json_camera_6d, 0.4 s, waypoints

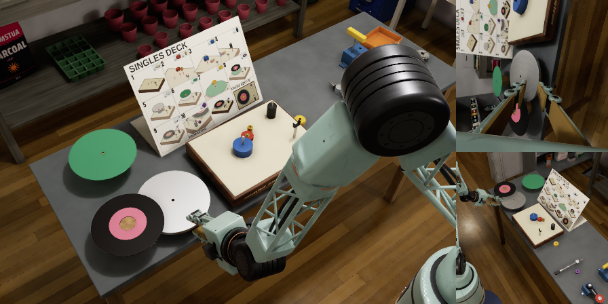R -85 202 1264, -45 -7 89, 36 90 25, 34. Camera 1207, 1 -64 -76
{"arm": {"position": [-0.085, 0.202, 1.264], "rotation": [0.815, -0.438, 0.379, 0.364, 0.897, 0.251], "gripper": 0.034}}

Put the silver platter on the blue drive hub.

{"arm": {"position": [-0.066, 0.241, 1.278], "rotation": [0.814, -0.437, 0.384, 0.245, 0.856, 0.455], "gripper": 0.034}}
